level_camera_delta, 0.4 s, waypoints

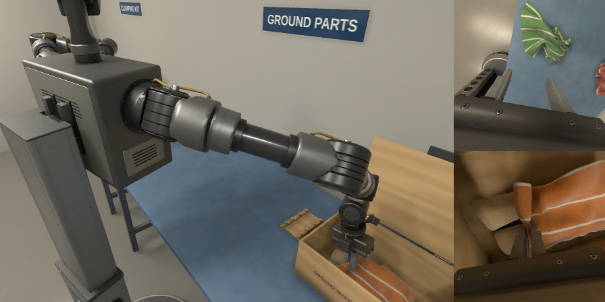R 379 742 579, 10 98 -14, 59 -17 -79, 8. L -521 485 1262, 0 100 -1, 76 0 65, 61. Base. Camera 803, -1 49 87, 100 1 0

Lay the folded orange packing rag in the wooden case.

R496500505500500500515 L500500500 B500500500
